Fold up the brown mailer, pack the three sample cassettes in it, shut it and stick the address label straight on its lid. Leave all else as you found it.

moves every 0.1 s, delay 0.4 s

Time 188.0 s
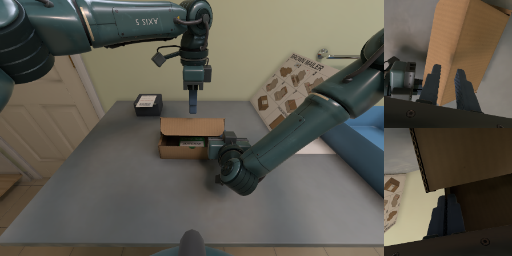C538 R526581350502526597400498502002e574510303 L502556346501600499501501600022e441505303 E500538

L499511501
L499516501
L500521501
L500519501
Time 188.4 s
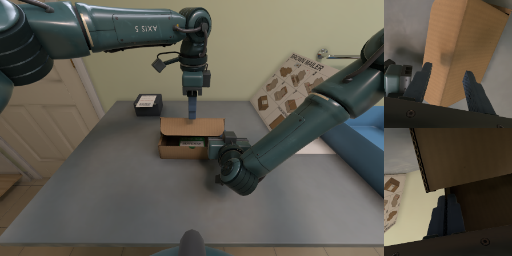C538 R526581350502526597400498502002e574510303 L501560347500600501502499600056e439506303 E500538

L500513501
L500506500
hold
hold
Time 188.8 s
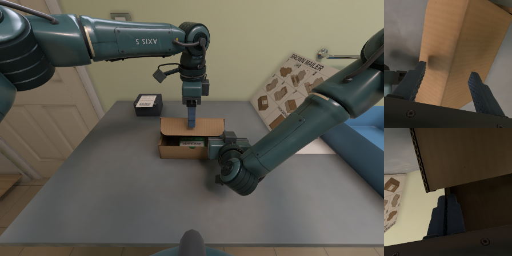C538 R526581350502526597400498502002e574510303 L501567347500600502502498600064e438510305 E500538

hold
R500500500500500501524 L501500499501501501500
hold
hold
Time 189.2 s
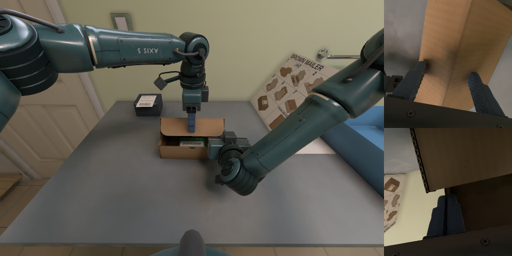C538 R526581350502526597400498502002e574510303 L501569347500600502502498600064e438510305 E500538

R500500499
R499498491501500499500
R499495482
R499494478500500498500e494496499
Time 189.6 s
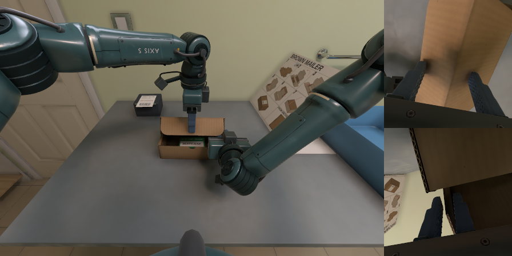C538 R526581350502526597400497502026e574510303 L501569347500600503503497600064e439510305 E500538

R502494479498500498500e496493496
R514496488487501499500e526483485
R527498497475501500500e563484470
R532498500470501502500e578495461
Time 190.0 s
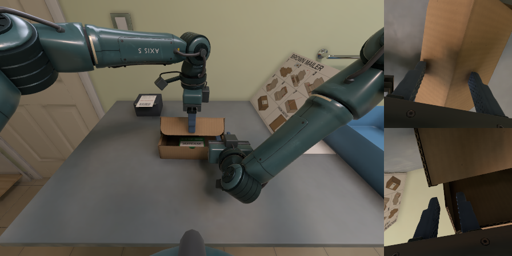C538 R526579343502525597400499502026e573509303 L501569347500600503503497600064e439510305 E500538

R528498502470500503500e570509461
R519498514471498507500e552517469
R511500526472496511500e529512481 L500501500
R507500533472496513500e511508494 L500502500
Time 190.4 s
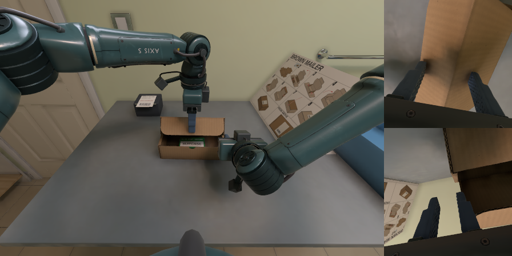C538 R535578340503553584400500504026e594504292 L501569347500600503503497600064e438510305 E500538

R504498534474496513500 L500503499501501500500
R499499536476495513500 L500503499502501500500
R494500538479494513500 L500503499
R490501537482494512500 L500503499501500500500
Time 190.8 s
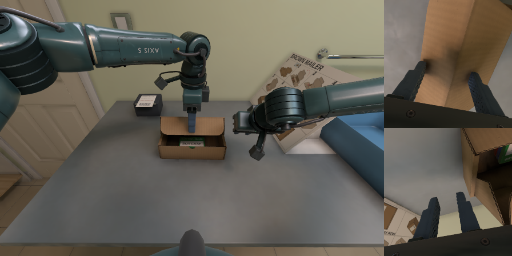C538 R542577350489583555401486502026e609509283 L501569347500600503503497600064e438510305 E500538

R488502533484494511500 L500503499501500500500
R484502529487495511500 L500503499501500500500
R471505524490496512500 L500503499501500500500
R458508518493497511500 L500503499502500500500
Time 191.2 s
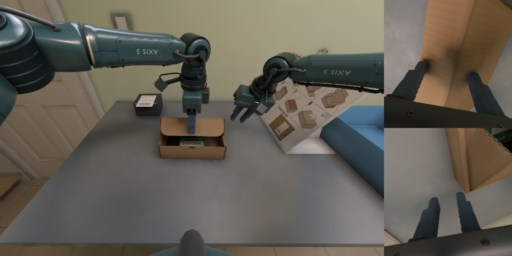C538 R540576367469592523405467502026e601517294 L501570346500600506503494600064e437509305 E500538

R452512513495497510500 L500503499
R452517509496498508500 L500503498501500500500
R455524505497499504500 L500503498501500500500
R459526502499499501500 L500504499501500500500
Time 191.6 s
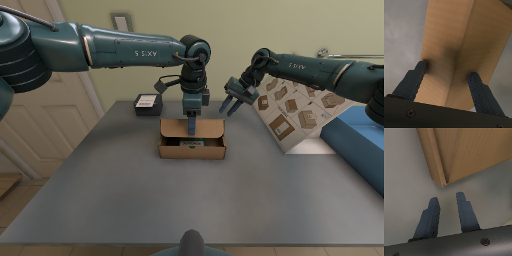C538 R528579377452587505413452502026e583528306 L501571346500600509503491600064e437509304 E500538

R471520496500499500500 L500506502
R483513493 L500509506499500500500
R494506496 L500510508498500500500
R499502499 L500509508497500500500
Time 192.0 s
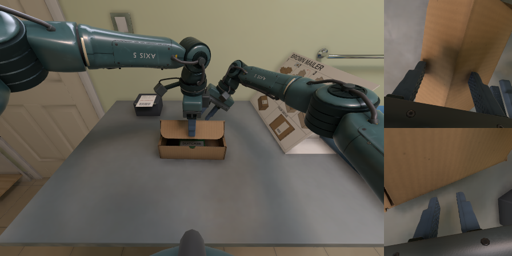C538 R508589380445584499416445502026e565537311 L502572346500599511503489599064e436509304 E500538

L499508509496500500500
L499508508496500500500
L500509506
L500510502501500501500
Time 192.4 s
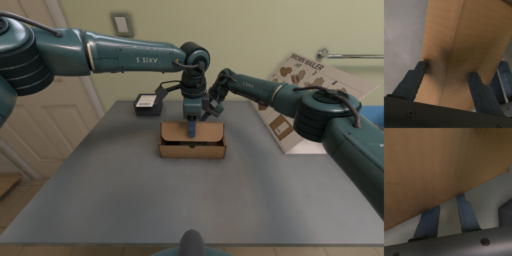C538 R503592378445584499416445502026e564538311 L502575348500600509503491600064e438511305 E500538

L500511499503500501500
L499512496503500500500
L499512495
L499511494
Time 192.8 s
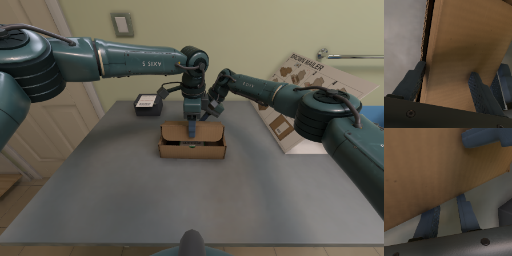C538 R503592378445584499416445502026e565538311 L502577350500600506503494600064e439514307 E500538

L499508496
R500500500
hold
hold
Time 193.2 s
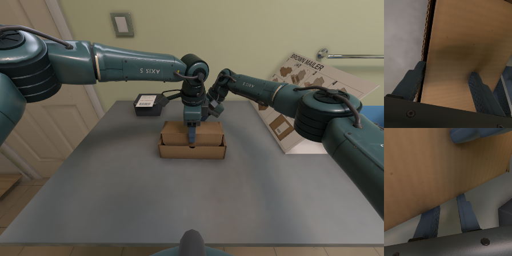C538 R503592378445584499416445502026e564538311 L501581348500599510503490599065e437514306 E500538

L500502493494500500522
L499502488490500501500e504502501
L499504491492501501500
L500507495
L500509498
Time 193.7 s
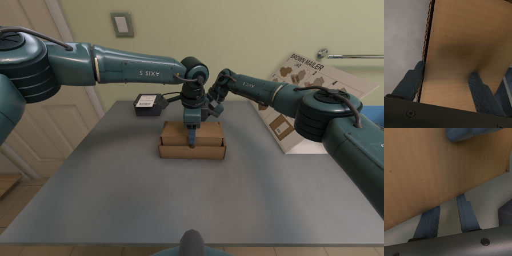C538 R503592378445584499416445502026e565538311 L501582348500600509503491600065e437515307 E500538

L500509498
L500508499
L500508498
L500506498499500500500
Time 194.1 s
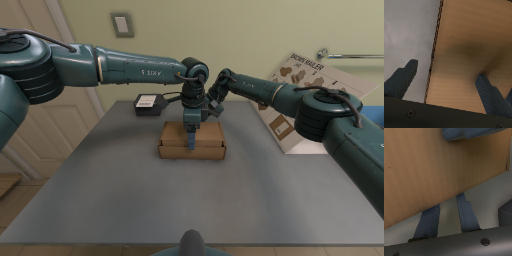C538 R503592378445584499416445502026e565538311 L501583345500600501503499600087e438515307 E500538

hold
hold
hold
R506479504501501500500 L497482501500500500460
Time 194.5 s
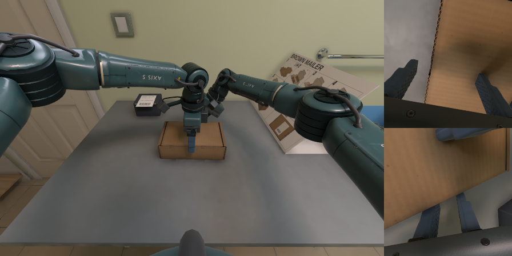C538 R503592378445584499416445502026e565538311 L501586344500600502503498600087e438516307 E500538

R512458507502500500500 L493465504503500499460
R513455502506494500500 L481470515512501497460
R511467496510487500500 L467488527520503497460
R510476491513481500500 L459498535525503496462
R509480487516476500500e524485493 L457501537527503495500
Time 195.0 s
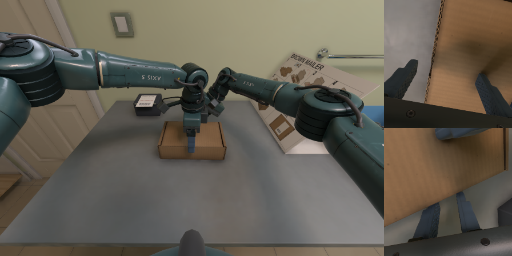C538 R505586379445584500416445502026e566534310 L500581345500600503503497600081e435513305 E500538

R508482486517474500500 L456501536528503495500
R508482486516474500500 L457500536528504495500
R508482485516475500500 L457500536528504495500e459514482
R508482485516475501500 L457500535528503494500e461521482
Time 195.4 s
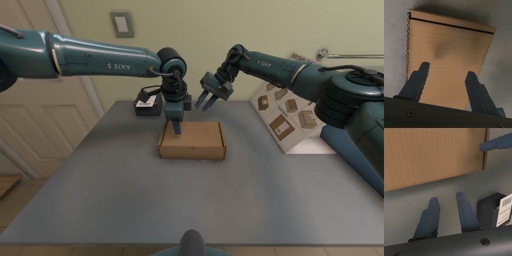C538 R510571376445583502419447474026e575526308 L486576357506594534506466594045e417510300 E500538

R508482486516475501500 L458499534528504494500e463532483
R508484487515476500500 L461499531526504495500e465544483
R506488490511483500500 L471499522519502497500e475541487
R503493494506490500500 L482499513511501499500e487527492
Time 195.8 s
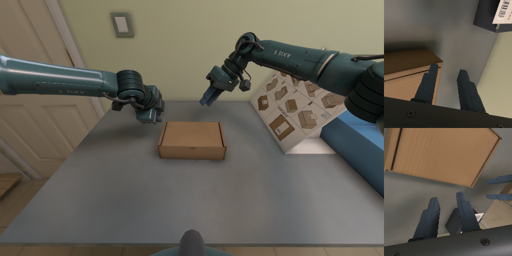C538 R513563370444583503438460432026e584523304 L466576374516570570505429570030e398516292 E500538

R502496496504493500500 L489499509508500499500e493517495
R502496497503494500500 L491500508507500499500e494516495
R502495497504494500500 L495500507506502498500
R502496497504494500500e503501499 L493500507506501498500e492549490
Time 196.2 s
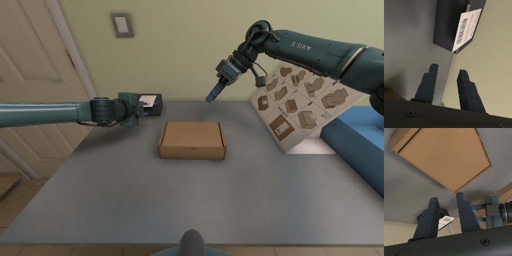C538 R516557365443582503462477410026e589522302 L451576385523543587503410544030e387532286 E500538

R502495497504494500500e504497499 L491499508507501499500e494564487
R502496496504493500500e504497498 L484502508507500499500e499562485
R504491492509486500500 L485509506506499499500e504551487
R506486488513480500500 L493515503e508541491
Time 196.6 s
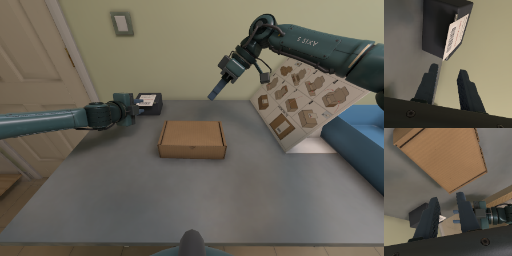C538 R517554363443582502471483406026e590521301 L448574388525533591501406534030e385542284 E500538

R505488491509485500500 L498511501e507525495
Le503509498
L500501501
R500501500500500500500
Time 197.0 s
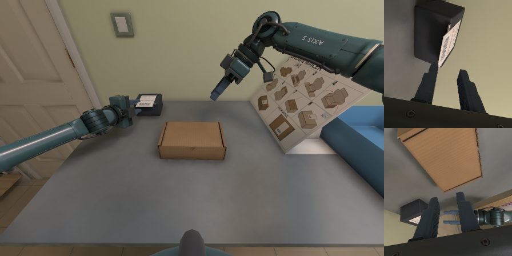C538 R518551360443582502488494401026e594521300 L443578391525525593500404526030e386566278 E500538

hold
hold
hold
L503503513501499500500e511508509
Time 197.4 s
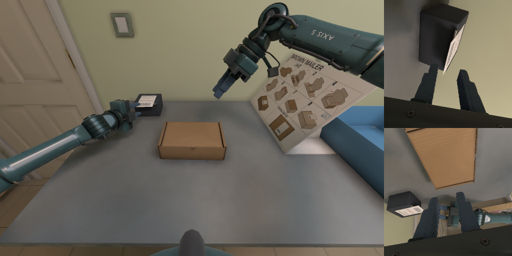C538 R519549359443582501497500400026e594521299 L443580391525525593500403526030e386568278 E500538

L506506526e521512517
L507508527500499500500e522510518
L505506522e519508515
L503503513e512505508
Le504502502
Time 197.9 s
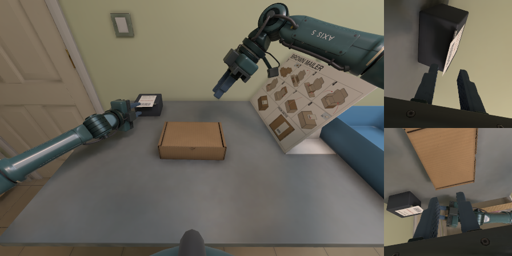C538 R519549359443582501497500400026e594521299 L444581395525524594500403525030e391571282 E500538

hold
hold
L499500500499500500470
hold
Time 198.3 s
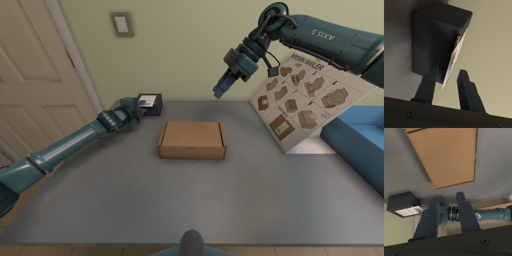C538 R519549359443582501497500400026e594521299 L446583403524524594500403525030e396573286 E500538

L499500500
hold
hold
L500502500
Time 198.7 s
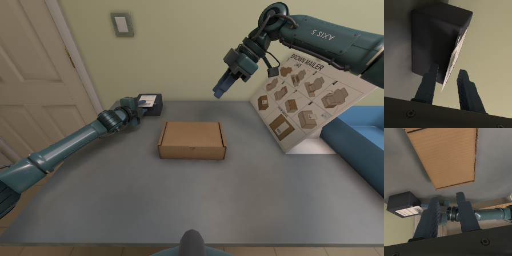C538 R519549359443582501497500400026e594521299 L445583403524525594500403526021e396572286 E500538

L500498500
L500489501
L500482500
L500480499
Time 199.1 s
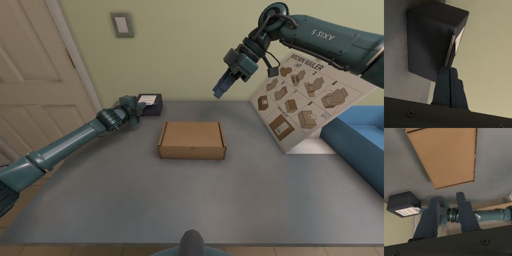C538 R519549359443582501497500400026e594521300 L445581403524524594499403525000e396572286 E500538

L500482495
L500483492
L500484491
L500483491
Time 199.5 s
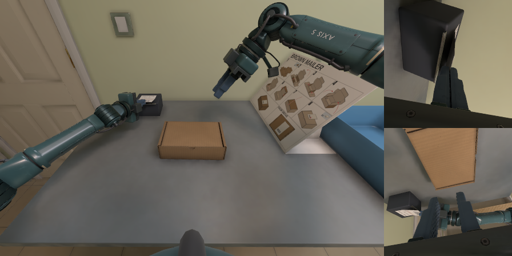C538 R519549359443582501497500400026e594521299 L445576403524525594500403526000e395568287 E500538

L500483491
L500485491
L500491495
hold
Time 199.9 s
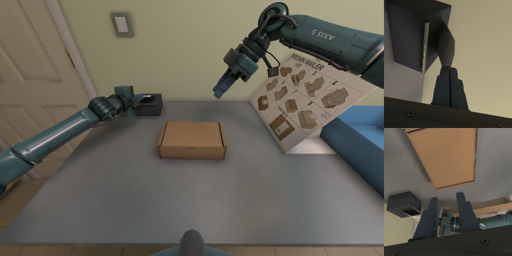C538 R519549359443582501497500400026e594521299 L445569400524525594500403526000e392565286 E500538

hold
hold
L518500487499500500500
R500499499 L535501475497500500500
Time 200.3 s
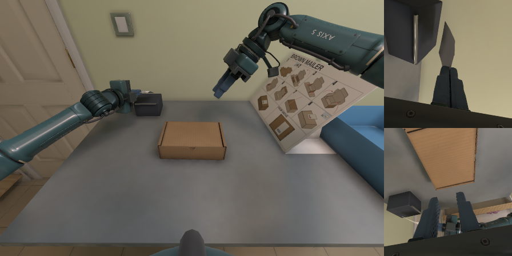C538 R519549359443582501497500400026e594521299 L445563397524525594500403526000e390564285 E500538

R501499499 L540501471496501500500
L539500471496501500500
L539500471496501500500
L540501471496501500500e513503510
